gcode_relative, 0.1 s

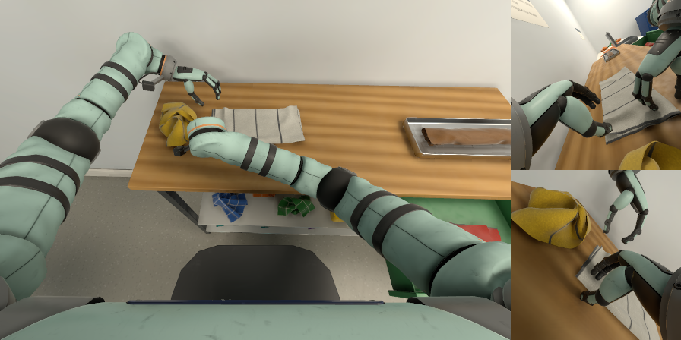R 489 116 865, 12 1 -99, 99 5 12, 34, tips 13 16 105, 18 63 106, 3 62 105. L 599 142 924, -17 -36 -92, -24 92 -32, 40, tips 12 -13 104, 18 -65 105, 3 -66 105. Base. Head 0 55. Camera 125 1 1355, 47 0 -88, 0 -100 0

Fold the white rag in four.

T1 G91 G1 X2.2 Y0.1 Z0.1 A0.0 B0.3 C0.0 S40.0
T1 M100 (thumb) -0.1 -1.7 -0.5
T1 M100 (index) 0.0 1.2 0.0
T1 M100 (middle) 0.0 1.3 0.0
